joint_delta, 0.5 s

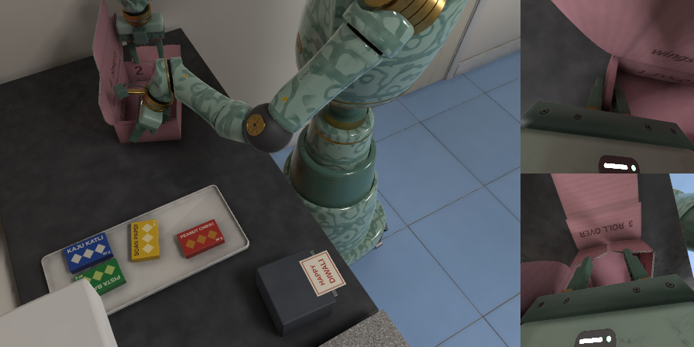R joints 45 5 -32 66 70 -126 -20, 524 -132 76, -1 1 -100, -100 -2 1, 57. L joints 44 16 -66 76 37 -78 -100, 556 95 30, 55 2 -83, -1 -100 -3, 16. Torso joints 451. Base. Camera 319 861 880, -6 -59 -81, -100 9 0

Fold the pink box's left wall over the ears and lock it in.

R505497499482499505493499 L494477478457439510519499 T499 B500500500
